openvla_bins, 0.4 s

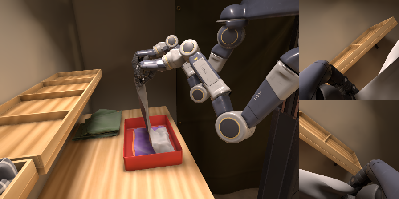R -74 -162 995, -44 85 30, -90 -40 -18, 0, tips 15 42 124, 24 48 125, 6 47 125, -10 43 56, -22 41 51. L -37 -66 768, -43 81 40, 88 47 -1, 0, tips 15 -45 124, 25 -51 126, 6 -45 123, -11 -43 56, -22 -42 51. Base. Camera 596, -6 -93 -35

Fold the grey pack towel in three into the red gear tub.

102 155 134 128 132 114 0 128 128 128 128 128 128 128 128 128 128 128 128 128 128 128 102 156 135 126 128 114 0 128 128 128 128 128 128 128 128 128 128 128 128 128 128 128 128 128 128
